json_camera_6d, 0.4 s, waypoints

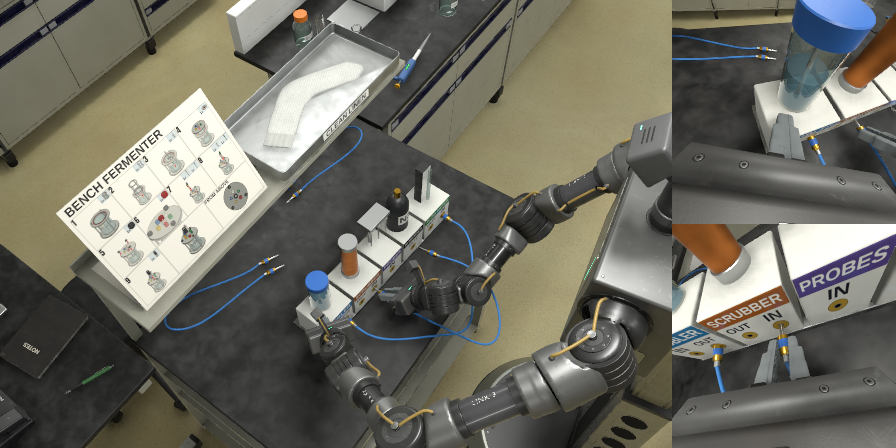R 137 192 1793, -62 4 79, 66 -52 55, 13. L -35 244 1685, -22 -27 94, 94 -30 13, 0. Base. Camera 1659, -7 -56 -83
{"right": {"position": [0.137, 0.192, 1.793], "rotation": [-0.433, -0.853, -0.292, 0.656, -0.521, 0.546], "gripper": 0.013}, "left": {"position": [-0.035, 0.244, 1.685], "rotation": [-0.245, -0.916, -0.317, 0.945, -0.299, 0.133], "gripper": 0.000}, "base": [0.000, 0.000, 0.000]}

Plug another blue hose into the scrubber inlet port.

{"right": {"position": [0.122, 0.184, 1.802], "rotation": [-0.433, -0.852, -0.295, 0.655, -0.522, 0.546], "gripper": 0.001}, "left": {"position": [-0.033, 0.255, 1.698], "rotation": [-0.259, -0.924, -0.283, 0.944, -0.304, 0.127], "gripper": 0.000}, "base": [0.000, 0.000, 0.000]}
